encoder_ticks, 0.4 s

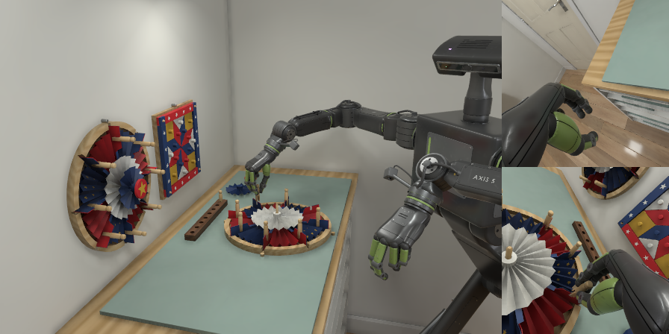R joints 89 86 -93 102 83 -46 12, 485 -437 952, 6 4 -100, 99 13 7, 2, tips 14 38 124, 25 56 126, 6 53 124, -10 42 56, -22 42 51. L joints 109 60 -102 134 62 -86 91, 418 220 1007, 1 1 -100, -97 -25 -1, 30, tips 15 -24 124, 24 -69 126, 6 -69 125, -10 -40 66, -22 -39 59. Torso joints 403. Base. Camera 926 898 1511, -28 -90 -32, -95 31 -3
3065,3021,985,3204,2995,1530,2183,2,14,38,124,25,56,126,6,53,124,-10,42,56,-22,42,51,3286,2726,890,3578,2756,1065,3078,30,15,-24,124,24,-69,126,6,-69,125,-10,-40,66,-22,-39,59,403,0,0,2048

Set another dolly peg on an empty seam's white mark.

3038,3018,972,3198,2983,1574,2187,0,16,50,120,22,45,122,6,49,122,-10,43,56,-22,42,51,3286,2725,890,3576,2756,1065,3078,30,15,-25,124,24,-70,126,6,-69,125,-10,-40,65,-21,-39,59,403,0,0,2048
